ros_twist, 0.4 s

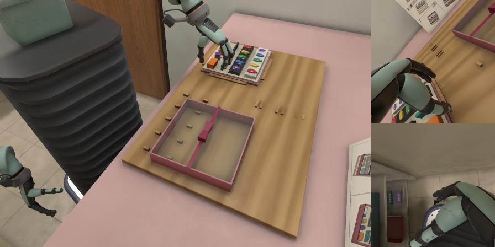R 135 -236 552, 67 57 -47, -5 -60 -80, 81, tips 13 -10 103, 18 89 104, 3 90 105. L 324 290 884, 2 -1 -100, -96 -28 -1, 55, tips 13 -7 105, 17 -75 105, 4 -74 105. Base. Camera 661 -176 1255, -47 48 -74, 74 68 -2

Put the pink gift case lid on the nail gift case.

right_twist: {linear: {x: 0.001, y: 0.000, z: 0.000}, angular: {x: 0.00, y: 0.00, z: 0.00}}
right_gripper: {position: 0.081}
right_thumb: {thumb_x: 0.000, thumb_y: 0.000, thumb_z: 0.000}
right_index: {index_x: 0.000, index_y: 0.000, index_z: 0.000}
right_middle: {middle_x: 0.000, middle_y: 0.000, middle_z: 0.000}
left_twist: {linear: {x: 0.135, y: -0.194, z: 0.010}, angular: {x: 0.01, y: 0.01, z: 0.04}}
left_gripper: {position: 0.034}
left_thumb: {thumb_x: 0.000, thumb_y: -0.014, thumb_z: 0.000}
left_index: {index_x: 0.000, index_y: 0.022, index_z: 0.001}
left_middle: {middle_x: 0.000, middle_y: 0.017, middle_z: 0.000}
cmd_vel: {linear: {x: 0.000, y: 0.000}, angular: {z: 0.000}}
